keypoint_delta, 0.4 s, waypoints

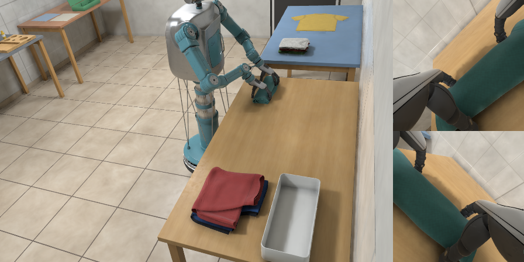R 262 1154 1894, 1 100 0, 92 -1 -38, 95, tips 15 -8 124, 21 101 125, 4 104 125. L 339 1154 2063, 2 100 -1, -92 2 39, 92, tips 15 8 124, 20 -94 127, 4 -104 125. Base. Camera 1971, -8 58 81, 99 13 0

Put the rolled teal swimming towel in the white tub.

R506500497518500493480501509t500512500i500489500m500491500 L506501497511500497486502507t500490500i500501498m500508500 B500500500
